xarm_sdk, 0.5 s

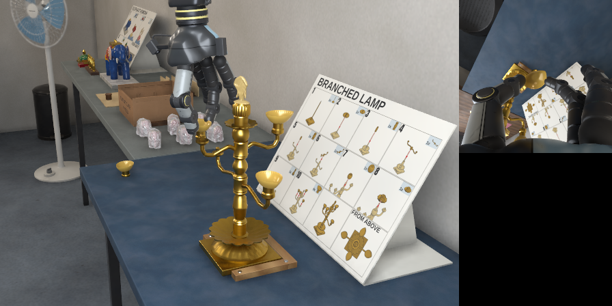R 647 140 222, 6 -7 -100, 79 62 0, 37, tips 0 -31 176, 30 95 176, 0 28 177, -30 95 176. Base. Camera 293 -820 522, 37 86 -34, 92 -39 1
arm.set_servo_cartesian([647.3, 139.6, 221.6, 179.8, 5.0, 128.2])
arm.set_gripper_position(205)
arm.move_thumb(0.0, -31.5, 175.5)
arm.move_index(30.3, 94.8, 176.0)
arm.move_middle(0.0, 28.5, 177.4)
arm.move_ring(-30.3, 94.7, 176.2)
base.move(0.0, 0.0, 0.0)

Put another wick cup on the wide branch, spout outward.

arm.set_servo_cartesian([662.3, 91.6, 226.7, 180.1, 4.7, 127.8])
arm.set_gripper_position(121)
arm.move_thumb(0.0, -19.7, 172.5)
arm.move_index(30.3, 95.7, 175.8)
arm.move_middle(0.0, 11.1, 172.3)
arm.move_ring(-30.3, 94.5, 176.2)
